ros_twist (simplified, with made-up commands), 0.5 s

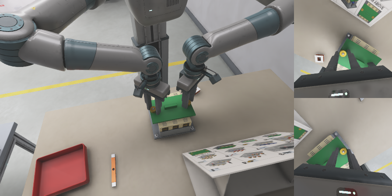R 473 -201 112, 0 0 -100, -83 -55 0, 36. L 499 -54 116, 0 0 -100, 48 -88 0, 36. Base. Camera 851 -315 676, -61 15 -78, 34 94 -9

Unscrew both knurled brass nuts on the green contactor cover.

right_twist: {linear: {x: -0.001, y: 0.000, z: 0.000}, angular: {x: 0.00, y: 0.00, z: -2.06}}
right_gripper: {position: 0.036}
left_twist: {linear: {x: -0.001, y: -0.001, z: -0.001}, angular: {x: 0.00, y: 0.00, z: -2.06}}
left_gripper: {position: 0.036}
cmd_vel: {linear: {x: 0.000, y: 0.000}, angular: {z: 0.000}}
